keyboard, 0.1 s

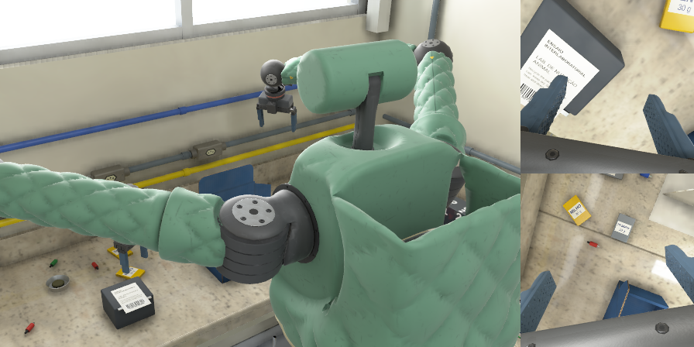R 67 734 1851, 9 97 22, 92 0 -38, 110. L -361 975 1368, 0 100 0, 45 0 89, 77. Base. Camera 1121, 0 45 89, 100 -1 0

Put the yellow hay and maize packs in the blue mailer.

B 12 -2 0.1
